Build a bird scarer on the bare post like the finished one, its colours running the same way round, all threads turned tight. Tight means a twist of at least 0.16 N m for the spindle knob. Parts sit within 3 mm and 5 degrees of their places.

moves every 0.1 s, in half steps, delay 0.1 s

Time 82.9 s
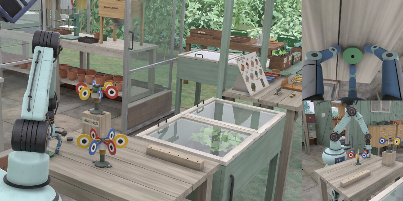C517 R389711706500600500421500438065t500460647i535520646m465520646e402574661

R500502500t500505500i496498501m504498501
R500500500i496498500
Rt500505500i496498500m504498500
Rt500505500i495497500m505497500
Rt500505500m505497500
Rt500505500i496498500
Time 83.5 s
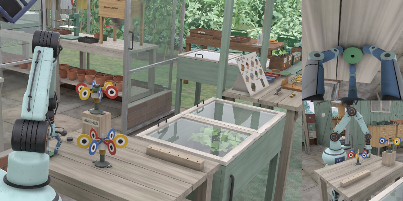C517 R389711706500600500421500438055t500466647i531518647m467519647e402574661

Rt500505500i495498500m505497500
Rt500505500i495497500m505497500
Rt500505500m505497500
Rt500501500i499499500m502499500
Rt500506498i492495497m509495497
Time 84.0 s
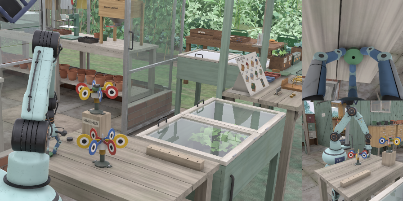C517 R389710706500600501421500438044t500473647i526515647m471517647e402574661

Rt500512495i484491493m516491494
R500496500t500516493i480488490m521488491
R500486500i481489491
R500476500t500514494
R500470500
R500472500i481490491
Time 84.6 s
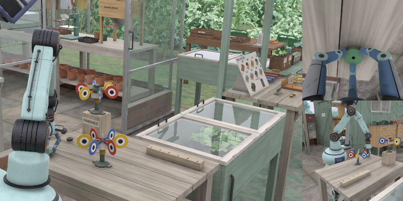C517 R389707705500600500421500438041t500475646i524514646m473516646e402573659

R500478500
R500490500
hold
hold
R518474496i481491492
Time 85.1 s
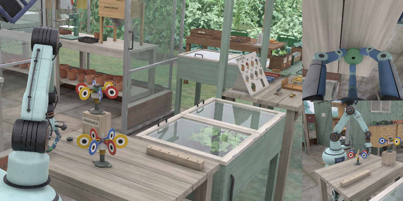C517 R389703706500600500421500438041t500475646i524514646m472516646e402570656

R538446491
R566426482
R587418478
R597416476500500500500
R601418475
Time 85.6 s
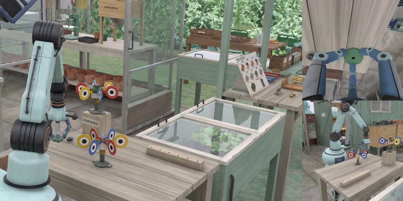C517 R405687702500600501421500438041t500475646i524514646m472516646e408563643

R605420473500502500500
R609420473
R609426473
R611428473
R611434473
